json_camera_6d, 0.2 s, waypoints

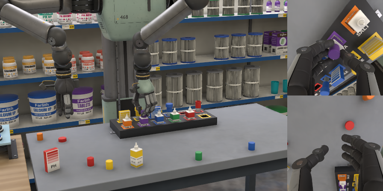R -308 70 1635, 3 97 24, -33 -22 92, 28, tips 0 -24 145, 23 22 147, 0 22 146, -23 22 146. L 0 69 1768, 2 97 25, -82 -13 56, 19, tips 0 17 145, 23 -11 146, 0 -20 147, -23 -11 145. Base. Camera 608, -3 -97 -25
{"right": {"position": [-0.308, 0.070, 1.635], "rotation": [-0.944, 0.108, -0.312, -0.328, -0.221, 0.918], "gripper": 0.028, "thumb": [0.000, -0.024, 0.145], "index": [0.023, 0.022, 0.147], "middle": [0.000, 0.022, 0.146], "ring": [-0.023, 0.022, 0.146]}, "left": {"position": [0.000, 0.069, 1.768], "rotation": [-0.577, 0.218, -0.787, -0.816, -0.126, 0.564], "gripper": 0.019, "thumb": [0.000, 0.017, 0.145], "index": [0.023, -0.011, 0.146], "middle": [0.000, -0.020, 0.147], "ring": [-0.023, -0.011, 0.145]}, "base": [0.000, 0.000, 0.000]}

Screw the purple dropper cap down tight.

{"right": {"position": [-0.308, 0.070, 1.635], "rotation": [-0.944, 0.109, -0.311, -0.328, -0.221, 0.918], "gripper": 0.028, "thumb": [0.000, -0.024, 0.145], "index": [0.023, 0.023, 0.147], "middle": [0.000, 0.022, 0.146], "ring": [-0.023, 0.022, 0.146]}, "left": {"position": [0.001, 0.070, 1.768], "rotation": [-0.885, 0.138, -0.445, -0.465, -0.211, 0.860], "gripper": 0.020, "thumb": [0.000, 0.018, 0.145], "index": [0.023, -0.011, 0.146], "middle": [0.000, -0.021, 0.147], "ring": [-0.023, -0.012, 0.145]}, "base": [0.000, 0.000, 0.000]}
